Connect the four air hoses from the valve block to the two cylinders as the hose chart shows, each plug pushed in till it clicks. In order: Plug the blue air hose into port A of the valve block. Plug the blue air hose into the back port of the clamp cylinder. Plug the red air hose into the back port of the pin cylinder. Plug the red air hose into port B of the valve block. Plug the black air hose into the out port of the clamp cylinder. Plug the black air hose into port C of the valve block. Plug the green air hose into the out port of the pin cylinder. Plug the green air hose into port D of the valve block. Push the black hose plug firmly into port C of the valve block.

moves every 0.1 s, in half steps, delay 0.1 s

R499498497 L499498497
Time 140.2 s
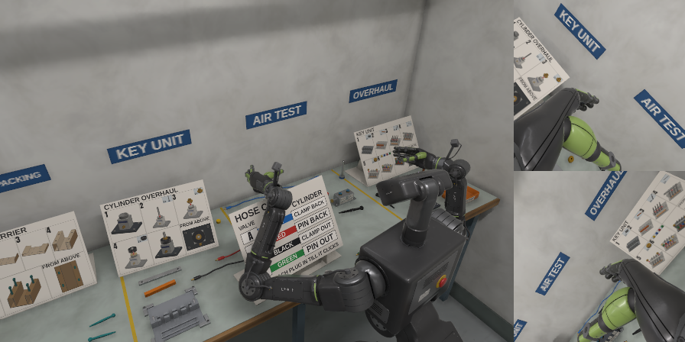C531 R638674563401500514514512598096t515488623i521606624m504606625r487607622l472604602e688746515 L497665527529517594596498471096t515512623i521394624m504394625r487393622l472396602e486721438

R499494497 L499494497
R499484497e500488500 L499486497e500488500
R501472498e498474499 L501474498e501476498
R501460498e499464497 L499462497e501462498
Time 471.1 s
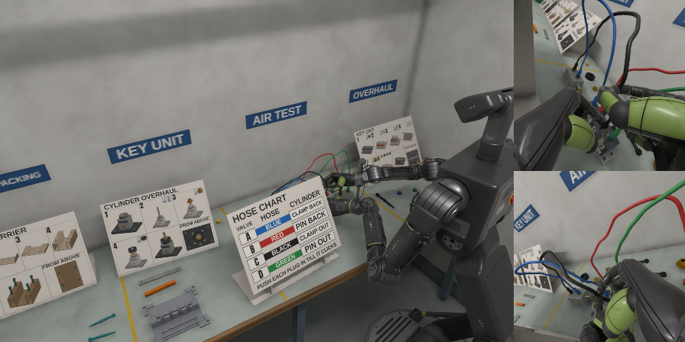C531 R561714560422542455450500587000t518535606i519551608m507545564r490542556l478542551e686704575 L563732564475542587596500527000t515464624i516444625m507455563r490457556l478458551e596728454

Rt499492502i498515501m499499508r500499505l501498507
Rt500493502
Rt500497500i500504500m500499503r500500502
Rr500500502l500500501
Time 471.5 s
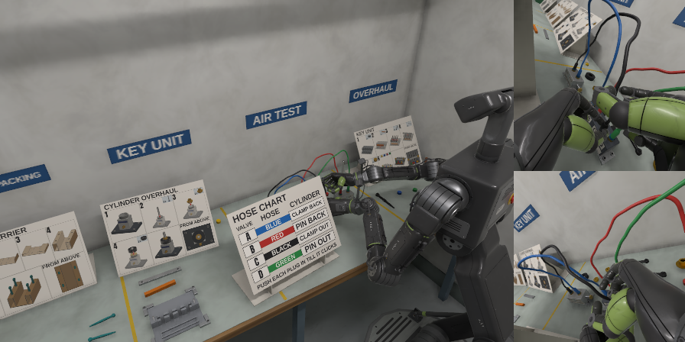C531 R561714561422542455450500587013t517528607i517567608m506543573r490541563l478539559e686704575 L563732564475542587596500527000t515464624i516444625m507455563r490457556l478458551e596728454

Rt500501500i500499500r500500502
Rr500500502
R503496499
R507496503
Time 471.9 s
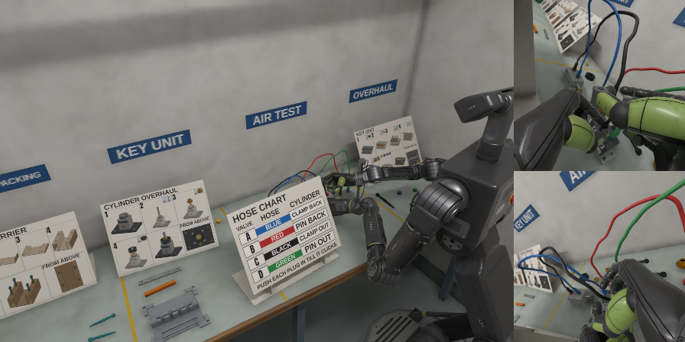C531 R561714560422542455450500587012t518528607i517567608m506544574r490540565l478539559e686704575 L563732564475542587596500527000t515464624i516444625m507455563r490457556l478458551e596728454

R517498507
R527498513e525494514
R535498516e532492517
R540498520e537494516
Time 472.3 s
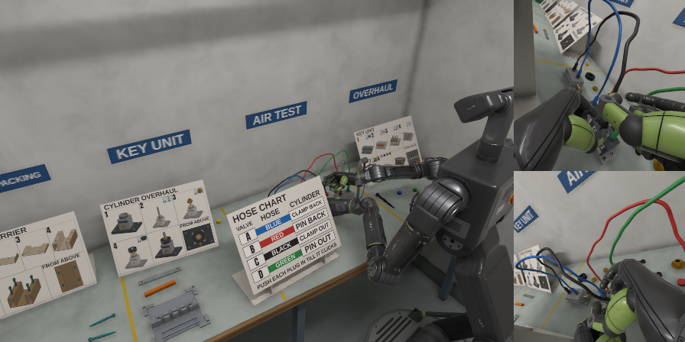C531 R566714563421542455450500587012t518528607i517566608m506544574r490540566l478539559e691703577 L563731564475542587596500527000t515464624i516444625m507455563r490457556l478458551e596728454

R538498517e535496514
R524498509e522496509
Re507498505
hold
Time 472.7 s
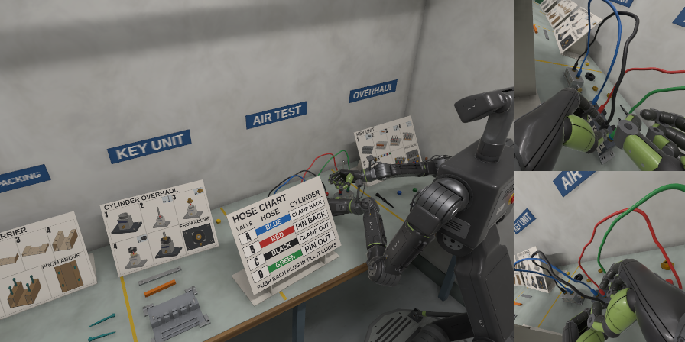C531 R571714566422542455450500587012t518528607i517566608m506544574r490540566l478539559e696703579 L563732564475542587596500527000t515464624i516444625m507455563r490457556l478458551e596728454

hold
hold
hold
R523502507499506497500 L498498499
R547508516495512496500 L496500500498498499500
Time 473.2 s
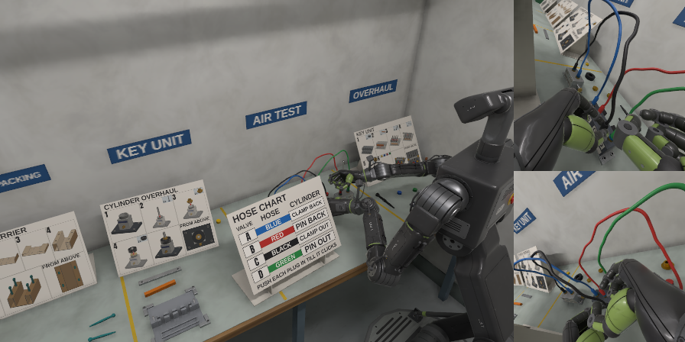C531 R572714566421542455450500587012t518528607i517566608m506544574r490540566l478539559e697703579 L563732564475542587596500527000t515464624i516444625m507455563r490457556l478458551e596728454

R572514526493518495500 L493500502496498499500e491494512
R584520533492524493500 L490500505496496500500
R581532534489532489500e562518485 L479502509492492499500
R572544530486538486500e547522478 L473504513488488498500
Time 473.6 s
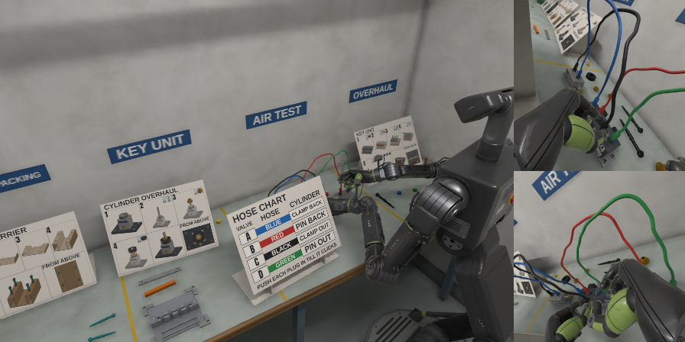C531 R585718571418544463462506592012t518528607i517566608m506544574r490540566l478539559e708706578 L561732564474544586596500529000t515464624i516444625m507455563r490457556l478458551e595727456

R564548529486540486500e535526471 L470504516488486498500
R557548529486540486500e524526471 L469506518489488496500
R544546524488536487500e512522475 L475506516491490496500
R531542521491528490500 L483504515494494498500
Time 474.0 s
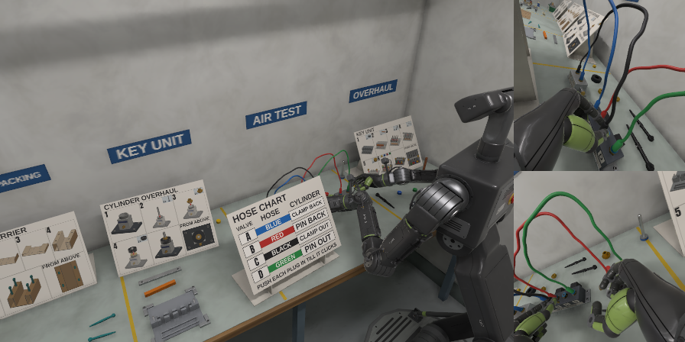C531 R599728579415550482490518598012t518528607i517566608m506544574r490540566l478539559e717711572 L555734568468552579593500537000t515464624i516444625m507455563r490457556l478458551e595726465

R520538521492524493500 L490504515496496499500
R515540521493522491500 L492504516
R511540521493522491500 L492502516497498501500
R511540521494522493500 L492502516498498499500
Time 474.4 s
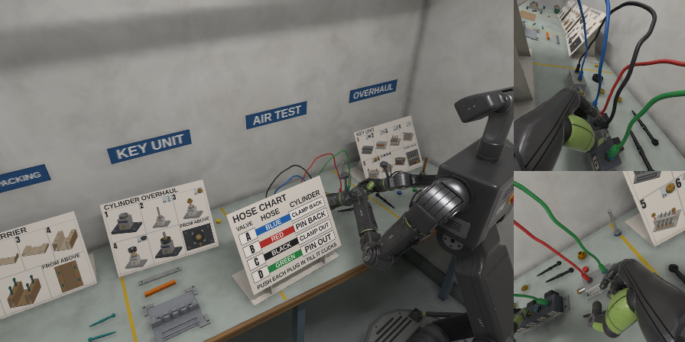C531 R605738585417556496512525596012t518528607i517566608m506544574r490540566l478539559e716715567 L551736572466555576591501541000t515464624i516444625m507455563r490457556l478458551e595724471

R512534520494518493500e490508492 L494504515498498499500
R509528514496514494500e491504496 L495502513
R505514508497510497500
L500498500
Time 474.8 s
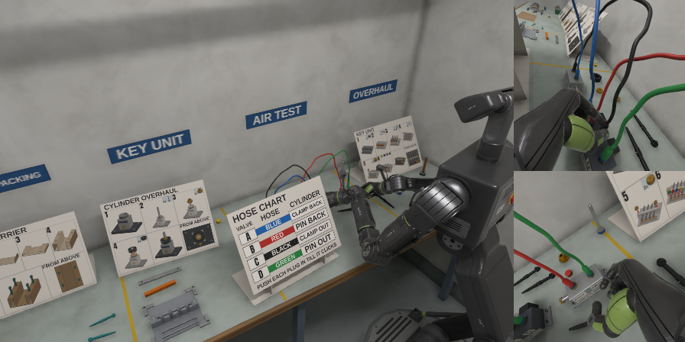C531 R607745589419559504524527593012t518528607i517566608m506544574r490540566l478539559e715717566 L550737575465556575591501542000t515464624i516444625m507455563r490457556l478458551e595723474

hold
hold
hold
hold
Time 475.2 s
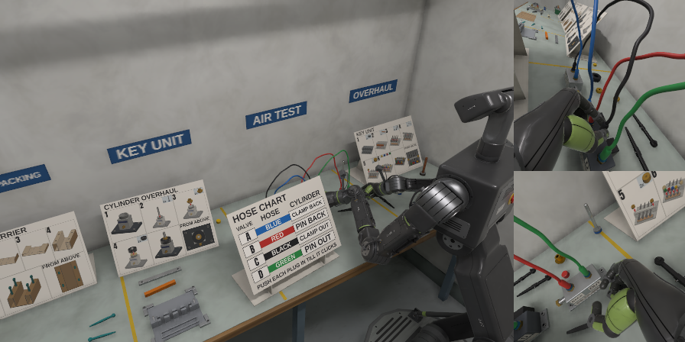C531 R607746590420559505526528592012t518528607i517566608m506544574r490540566l478539559e714717565 L550737575465556575591501542000t515464624i516444625m507455563r490457556l478458551e595723475

R499498497
hold
hold
hold
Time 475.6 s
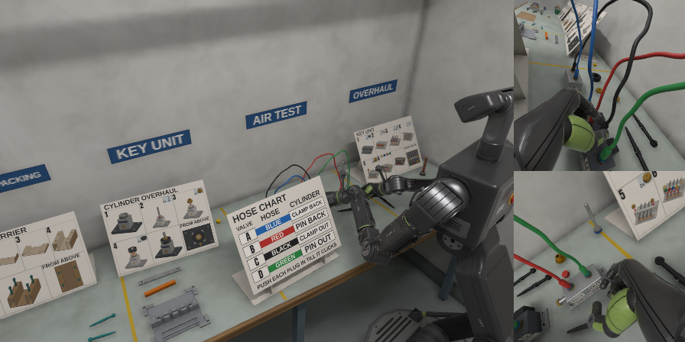C531 R607746590420559505526528592012t518528607i517566608m506544574r490540566l478539559e714717565 L550737575465556575591501542000t515464624i516444625m507455563r490457556l478458551e595723475

R512500507509496493500
R528504517521492485500
R544508526533486476500
R554510527539484470500e536476525
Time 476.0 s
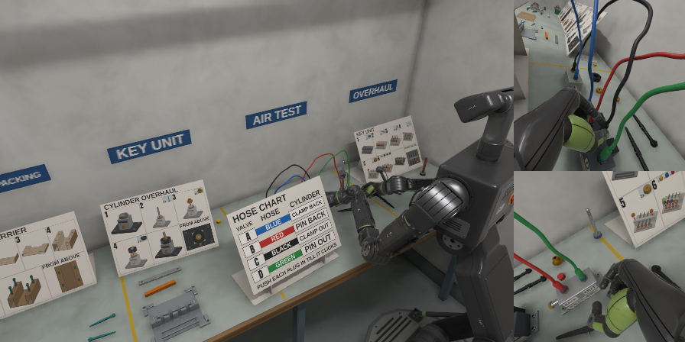C531 R611747592424565508524516596012t518528607i517566608m506544574r490540566l478539559e716716566 L550737575465556575591501542000t515464624i516444625m507455563r490457556l478458551e595723475

R558510527544482464500
R553508523549480463500
R542504514549480463500
R526502504549480463500e506488511
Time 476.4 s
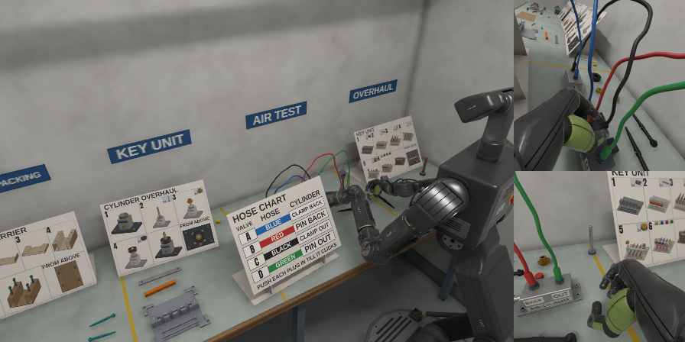C531 R624750599443579525507474596012t518528607i517566608m506544574r490540566l478539559e725710571 L550737575465556575591501542000t515464624i516444625m507455563r490457556l478458551e595723475

R501494492549480461500e483494511
R480490479549480461500e462504504
R454486465546482464500e439514498
R435484458545482466500e421516493
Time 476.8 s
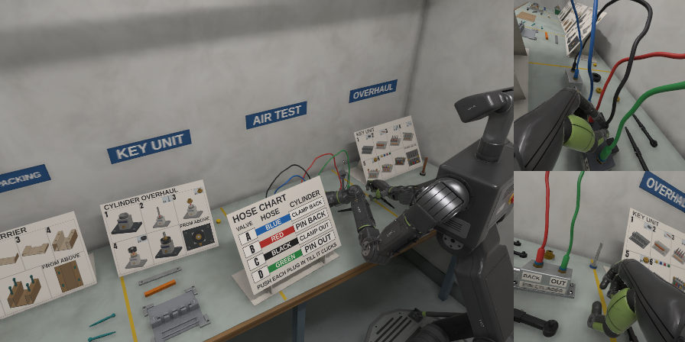C531 R623749597459580544485446583012t518528607i517566608m506544574r490540566l478539559e721710572 L550737575465556575591501542000t515464624i516444625m507455563r490457556l478458551e595723475

R426482452539484470500e416514489
R431484456531488476500e422512487
R447488464522492483500e439508487
R464492475515494489500e459504490
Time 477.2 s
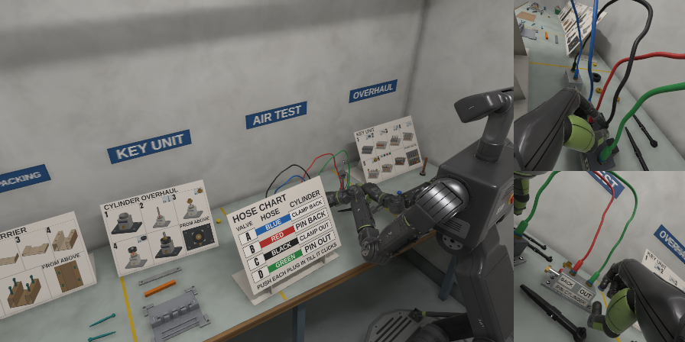C531 R608746589470573561464432564012t518528607i517566608m506544574r490540566l478539559e705713570 L550737575465556575591501542000t515464624i516444625m507455563r490457556l478458551e595723475

R482496486e478500496
hold
hold
hold
